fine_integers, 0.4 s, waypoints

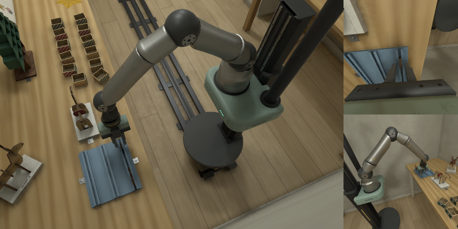R 595 87 871, 0 31 -95, -100 0 0, 24. Base. Camera 574 517 1816, -21 -44 -87, -92 38 3
59471,8721,87059,-20505,20523,3315,2384,0,0,0

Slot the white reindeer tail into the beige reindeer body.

59489,8667,86398,-20563,20463,3275,2384,2,-6,0
